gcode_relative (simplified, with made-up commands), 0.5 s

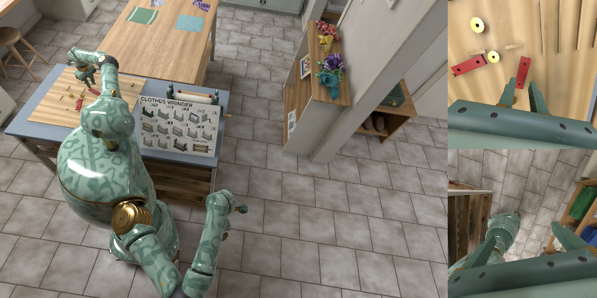R 341 -331 273, 0 0 -100, 0 -100 0, 110. L -44 783 73, 0 -1 -100, 79 62 0, 26. Base. Camera 188 -564 1219, 27 47 -84, 92 -37 9

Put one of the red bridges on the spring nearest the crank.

T2 G91 G1 X-0.2 Y-0.9 Z-23.2 A0.0 B0.0 C0.5 S40.1
